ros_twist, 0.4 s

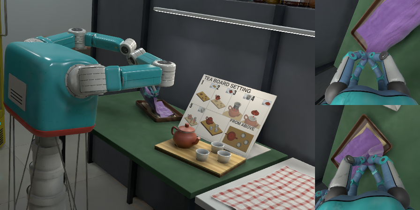R 544 -27 121, 45 -12 -89, -85 25 -46, 7, tips 0 -10 121, 9 0 120, 0 11 120, -8 0 119. L 596 140 138, 44 -13 -89, -27 -96 0, 3, tips 0 8 121, 7 0 120, 0 -8 120, -10 0 120. Base. Camera -584 -1384 628, 62 73 -30, 78 -62 9

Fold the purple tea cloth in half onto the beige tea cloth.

right_twist: {linear: {x: 0.043, y: -0.023, z: -0.052}, angular: {x: -0.04, y: -0.10, z: 0.00}}
right_gripper: {position: 0.000}
right_thumb: {thumb_x: 0.000, thumb_y: 0.000, thumb_z: 0.000}
right_index: {index_x: 0.000, index_y: 0.000, index_z: 0.000}
right_middle: {middle_x: 0.000, middle_y: 0.000, middle_z: 0.000}
right_ring: {ring_x: 0.000, ring_y: 0.000, ring_z: 0.000}
left_twist: {linear: {x: 0.051, y: -0.022, z: -0.068}, angular: {x: -0.03, y: -0.10, z: 0.00}}
left_gripper: {position: 0.000}
left_thumb: {thumb_x: 0.000, thumb_y: 0.000, thumb_z: 0.000}
left_index: {index_x: 0.000, index_y: 0.000, index_z: 0.000}
left_middle: {middle_x: 0.000, middle_y: 0.000, middle_z: 0.000}
left_ring: {ring_x: 0.000, ring_y: 0.000, ring_z: 0.000}
cmd_vel: {linear: {x: 0.000, y: 0.000}, angular: {z: 0.000}}
